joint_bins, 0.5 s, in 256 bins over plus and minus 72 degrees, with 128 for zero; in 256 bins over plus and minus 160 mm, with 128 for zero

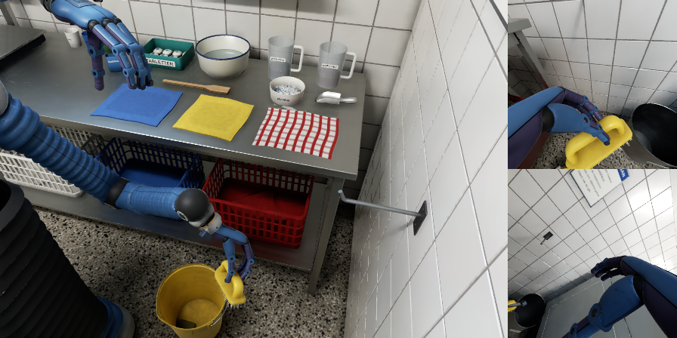R joints 142 2 -94 102 -96 109 -76, 537 186 1279, 29 -27 -92, 90 -25 36, 116, tips 15 -27 139, 23 111 142, 6 111 142, -11 112 137. L joints 24 18 -15 113 15 -85 73, 739 169 721, 21 -55 -81, -79 -58 19, 23, tips 15 -20 145, 24 -58 143, 6 -59 142, -11 -59 138. Torso joints 287. Camera 913 -289 1611, -19 69 -70, 96 26 0

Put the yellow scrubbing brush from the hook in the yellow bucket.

128 128 128 128 128 128 128 255 128 128 128 128 128 128 128 128 128 128 128 128 105 128 130 133 104 136 145 19 129 128 128 128 127 128 128 128 128 128 129 127 128
